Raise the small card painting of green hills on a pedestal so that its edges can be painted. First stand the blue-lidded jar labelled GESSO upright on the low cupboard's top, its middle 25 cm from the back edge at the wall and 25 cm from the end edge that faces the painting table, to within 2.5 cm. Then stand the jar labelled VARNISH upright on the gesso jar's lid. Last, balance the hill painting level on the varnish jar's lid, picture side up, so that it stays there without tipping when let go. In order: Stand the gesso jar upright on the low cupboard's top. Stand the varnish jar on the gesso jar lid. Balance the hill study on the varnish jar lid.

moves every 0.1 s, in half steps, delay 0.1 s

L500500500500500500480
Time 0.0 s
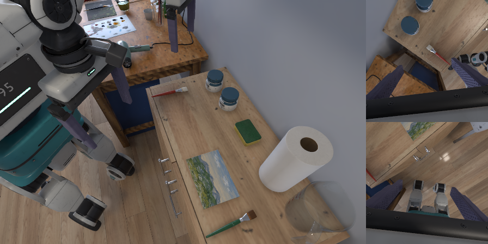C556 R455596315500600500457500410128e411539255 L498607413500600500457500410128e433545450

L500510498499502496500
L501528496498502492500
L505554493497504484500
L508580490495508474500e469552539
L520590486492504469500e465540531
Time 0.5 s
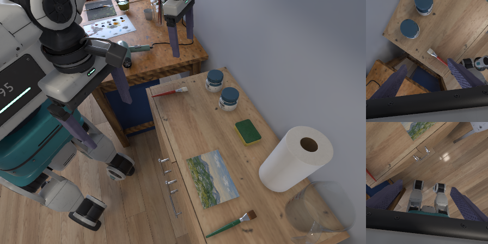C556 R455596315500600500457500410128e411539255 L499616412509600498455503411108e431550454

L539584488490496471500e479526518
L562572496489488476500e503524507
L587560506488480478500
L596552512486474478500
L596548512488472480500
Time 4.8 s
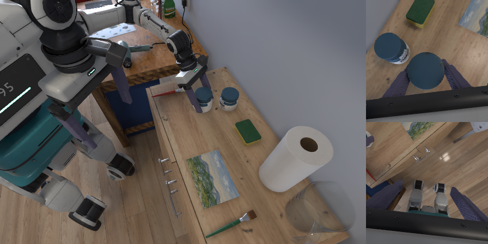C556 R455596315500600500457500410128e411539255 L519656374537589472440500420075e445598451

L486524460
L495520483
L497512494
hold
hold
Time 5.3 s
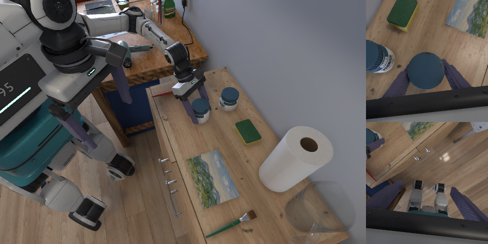C556 R455596315500600500457500410128e411539255 L516661366536589470436500423075e448605447

hold
L500504502
L500510502
L500512500
L500512500
hold
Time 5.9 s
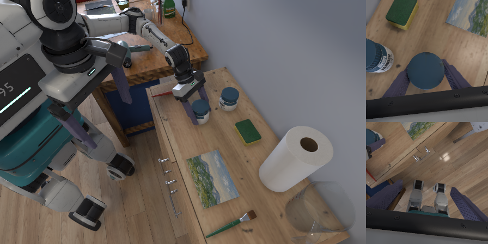C556 R455596315500600500457500410128e411539255 L517663366536589470436500423075e448606447

hold
hold
L498500500500500500532
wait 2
L500500500
hold
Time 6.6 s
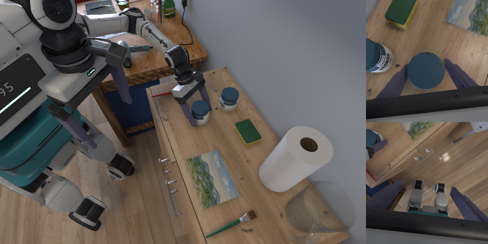C556 R455596315500600500457500410128e411539255 L516664366536588470436500423103e447606447

hold
L500494500
L502480498
L502458498
L504434497
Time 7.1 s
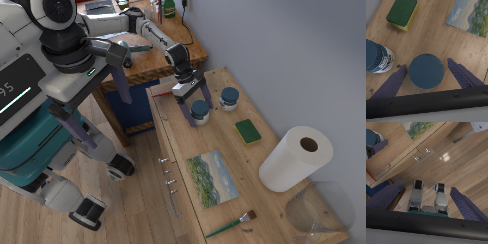C556 R455596315500600500457500410128e411539255 L517661366536588470436500423107e448606446

L508420498
L511418502500498500500
L523434512500494500500
L542458528500486500500
L559482543500480500500
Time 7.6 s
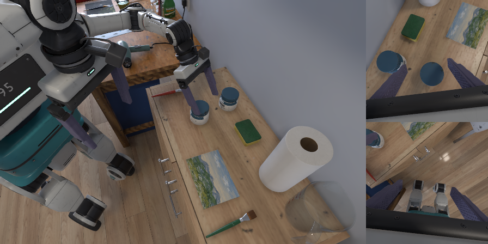C556 R455596315500600500457500410128e411539255 L521642368537588471439500421107e451602445

L570500556500474498500
L575510559500472498500
L572512557500474498500
L560510547500480498500
L541506533500484498500
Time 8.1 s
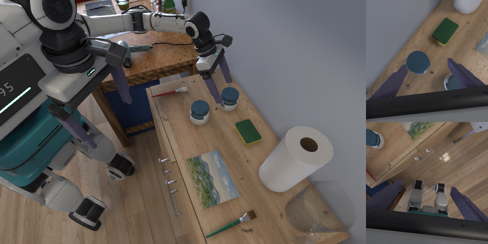C556 R455596315500600500457500410128e411539255 L539642382543588480458500409107e454603442

L522502518
L510500508502496498500
L502500502
hold
hold
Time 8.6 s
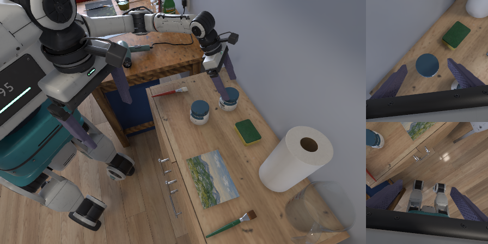C556 R455596315500600500457500410128e411539255 L544643386545588483464500407107e455604441

L504516499
L507534497
L513556495
L517568495
L515570493
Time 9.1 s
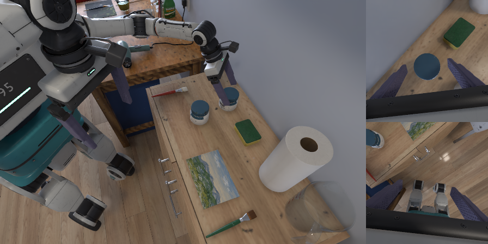C556 R455596315500600500457500410128e411539255 L546652385545588483464500407107e455607439

L513558493
L509542496
L506526499
L504510499
hold
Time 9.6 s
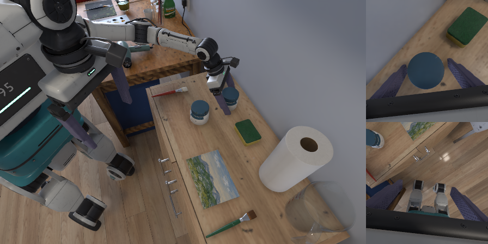C556 R455596315500600500457500410128e411539255 L549664384545588483464500407107e455612436

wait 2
L500500500500500500460
L500500500500500500460
L500500500500500500460
hold
L498500500500500500475
